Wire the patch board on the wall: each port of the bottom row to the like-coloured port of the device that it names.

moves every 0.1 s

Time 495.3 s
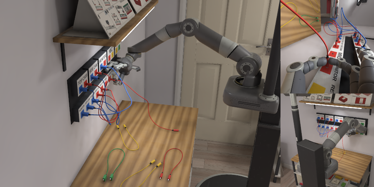C525 R466690698459533415490406468003t500487657i530599674m500513660r470574678e575619727

hold
R499498505
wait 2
R498498505
R497498505
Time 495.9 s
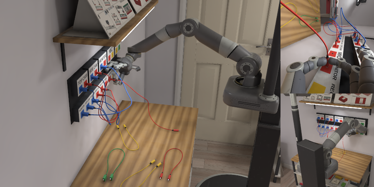C525 R466690698460533415490406468003t500487657i530599674m500513660r470574678e575620727

R495498506
R494498506
R494498506
R495498505
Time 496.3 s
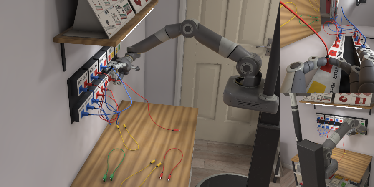C525 R465690698460533415490406468003t500487657i530599674m500513660r470574678e575621728

hold
hold
R496498505
hold
